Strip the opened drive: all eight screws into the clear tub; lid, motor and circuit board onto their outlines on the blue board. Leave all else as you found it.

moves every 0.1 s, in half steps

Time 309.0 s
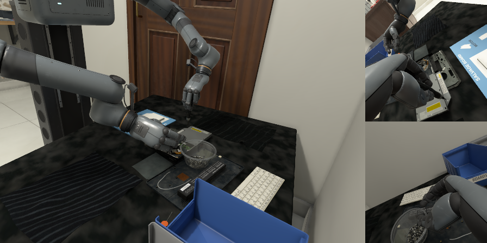C526 R506584391572550548556500417008t517529623i525563625m506544575r487540566e390514357 L517585459498600501556501583008t516466623i525442624m506441624r486457556e494501550

L504500507493608507500
L506502506494610506500
L504502501494610506500
L501500501496608504500
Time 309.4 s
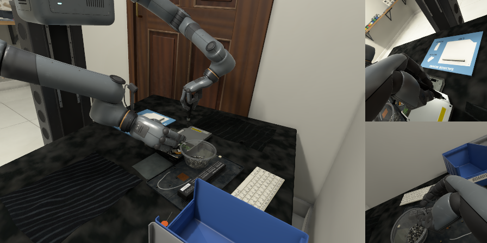C526 R506584391572550548556500417008t517529623i525563625m506544575r487540566e390514357 L518586460495600499599506515008t516466623i525442624m506441624r486457556e502507533

L500500503496608501500
L500502503494610500500
L499502501494598497500e517494455
L496502501496570496500
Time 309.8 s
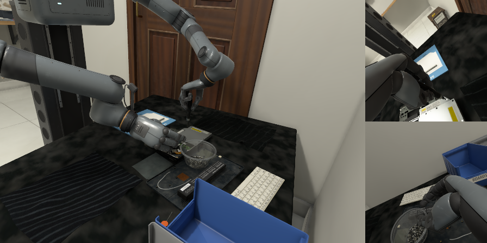C526 R506584390572550548556500417008t517529623i525563625m506544575r487540566e390514357 L518587460495600498583503445008t516466623i525442624m506441624r486457556e507507520

L496502504499538496500
L497504503500516497500
R501500501 L501504501
R500500500 L500502500
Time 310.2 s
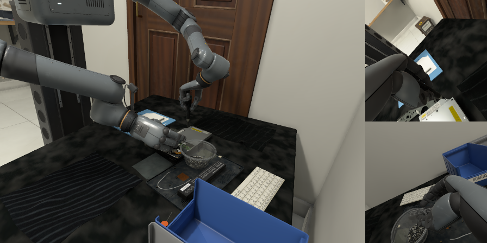C526 R507584391572550548556500417008t517529623i525563625m506544575r487540566e390514357 L518587461496600498576502435008t516466623i525442624m506441624r486457556e507507519

hold
hold
L500500500
hold
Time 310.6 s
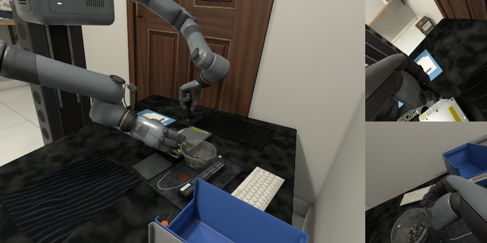C526 R506584391572550548556500417008t517529623i525563625m506544575r487540566e390514357 L518587461496600498576502435008t516466623i525442624m506441624r486457556e507507518

hold
L499498499
L499496499
L501498499
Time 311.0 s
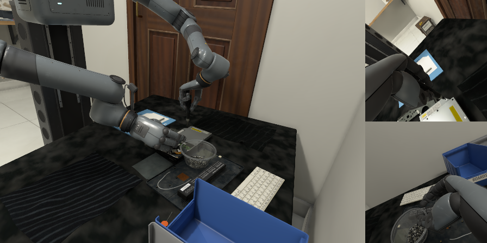C526 R506584391572550548556500417008t517529623i525563625m506544575r487540566e390514357 L518587460496600498576502435008t516466623i525442624m506441624r486457556e507507518

L501502499
hold
hold
L499500501
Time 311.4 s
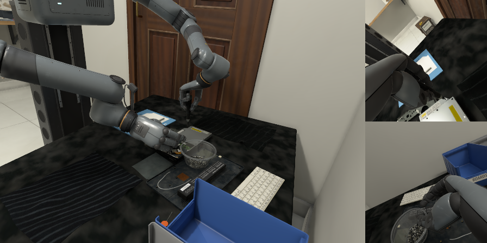C526 R506584391572550548556500417008t517529623i525563625m506544575r487540566e390514357 L518587460496600498576502435008t516466623i525442624m506441624r486457556e507507518

hold
hold
hold
hold
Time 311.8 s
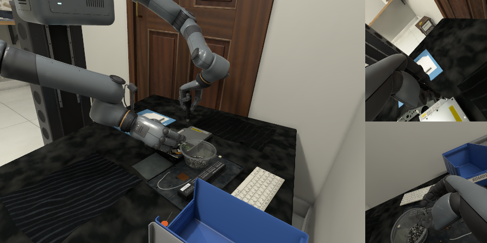C526 R506584391572550548556500417008t517529623i525563625m506544575r487540566e390514357 L518587460496600498576502435008t516466623i525442624m506441624r486457556e507507518

hold
hold
L501502499
hold
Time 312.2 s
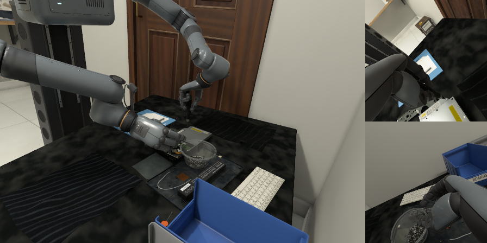C526 R506584391572550548556500417008t517529623i525563625m506544575r487540566e390514357 L518588460496600498576502435008t516466623i525442624m506441624r486457556e507507518

L500502500
L500502500499500501500
hold
hold
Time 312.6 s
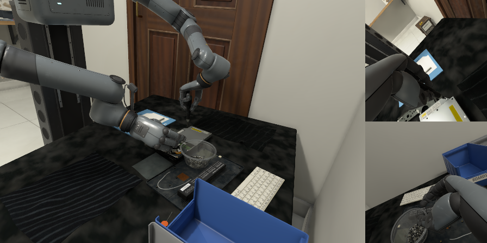C526 R506584391572550548556500417008t517529623i525563625m506544575r487540566e390514357 L518588460495600498576502435008t516466623i525442624m506441624r486457556e507507518

L499502501500480500500
L500502503500456500500
L499502504500426500500
L499502504500398500500
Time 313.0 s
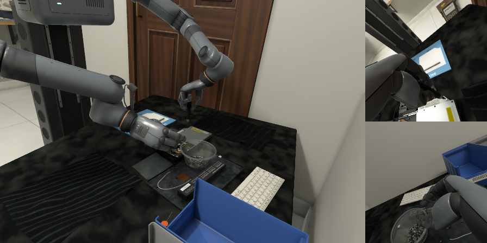C526 R506584391572550548556500417008t517529623i525563625m506544575r487540566e390514357 L518588461497600497596502472008t516466623i525442624m506441624r486457556e506508523

L497500503500386500500
L496500501499384499500
L494500500500382497500e460480592
L496500499500382500500
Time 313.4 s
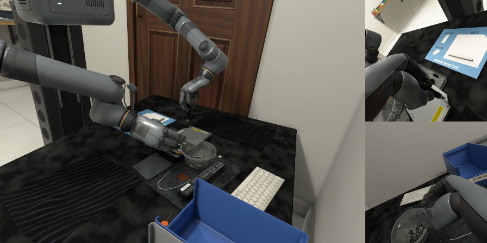C526 R506584391572550548556500417008t517529623i525563625m506544575r487540566e390514357 L517588461501600496583501555008t516466623i525442624m506441624r486457556e498506541

L496500496500386500500
L494502494500392497500
L496500496499402499500
L499500496497410500500
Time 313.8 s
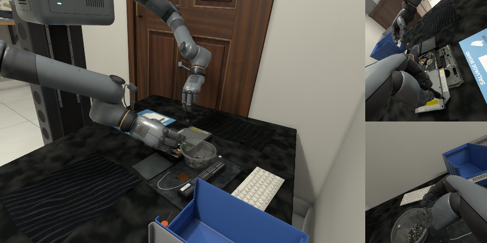C526 R506584391572550548556500417008t517529623i525563625m506544575r487540566e390514357 L516587460504600498521501598008t516466623i525442624m506441624r486457556e489500555

L500500497499416499500e421548535
L503500503499416499500e383592522
L506502508499410499500
L501502504500402497500
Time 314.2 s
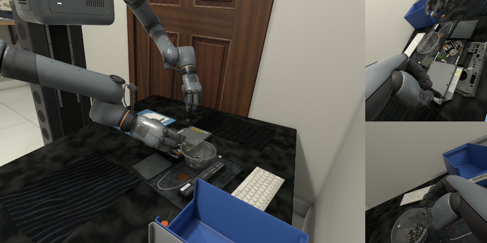C526 R506584391572550548556500417008t517529623i525563625m506544575r487540566e390514357 L517587460504600500457502590008t516466623i525442624m506441624r486457556e468516559

L497502497501394496500
L499502496503388497500
L500504494503384497500
L500504494501380499500e422560362
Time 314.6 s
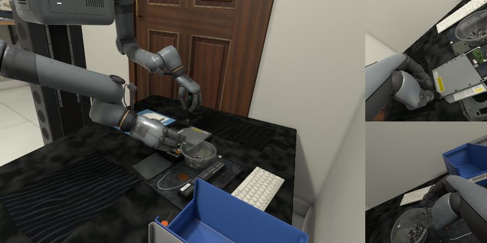C526 R506584391572550548556500417008t517529623i525563625m506544575r487540566e390514357 L517586459502600503404502528008t516466623i525442624m506441624r486457556e437538538

L500502494501386499500e493536401
L501496499503412497500e538518447
L504492501503448497500e535510473
L503492500501514501500t505465483m500519489e524494527
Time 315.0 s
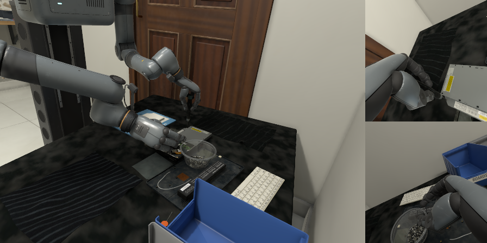C526 R507584391572550548556500417008t517529623i525563625m506544575r487540566e390514357 L518586459501600505403502476008t516466623i525442624m506441624r486457556e439544524

L497492497501576504500e528474586
L497496500501602504500e542454611
L500498500500608506500
L501498501497610506500
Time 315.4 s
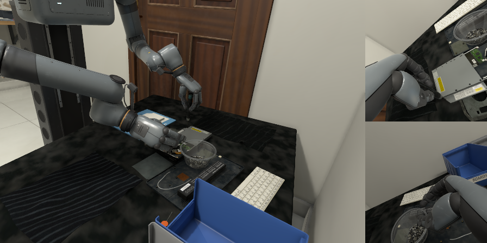C526 R506584391572550548556500417008t517529623i525563625m506544575r487540566e390514357 L517585459502600505413499550008t516466623i525442624m506441624r486457556e448535544

L501496501496608504500e606404595
L503496506496604504500
L506498508496598504500
L507496504496590504500
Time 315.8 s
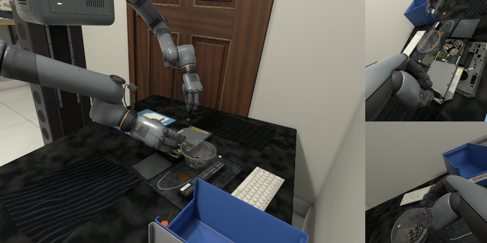C526 R506584391572550548556500417008t517529623i525563625m506544575r487540566e390514356 L517586460502600502464498593008t516466623i525442624m506441624r486457556e473512560

L504494499496584504500
L503494494497580503500
L500494494497578503500
L494496494496580504500
